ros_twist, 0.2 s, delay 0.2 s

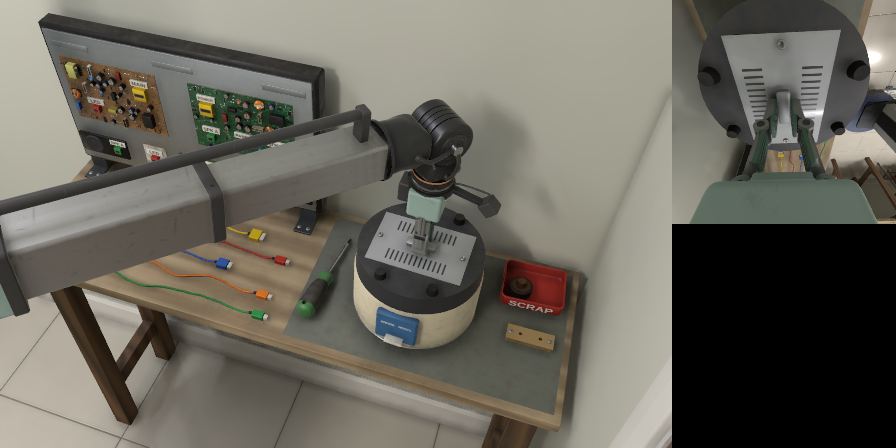R 713 -573 160, 0 1 -100, -100 1 0, 15. Base. Camera -15 -709 986, 63 25 -73, 37 -93 0

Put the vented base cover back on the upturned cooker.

twist: {linear: {x: 0.000, y: 0.002, z: 0.009}, angular: {x: 0.00, y: 0.00, z: 0.00}}
gripper: {position: 0.000}
cmd_vel: {linear: {x: 0.000, y: 0.000}, angular: {z: 0.00}}
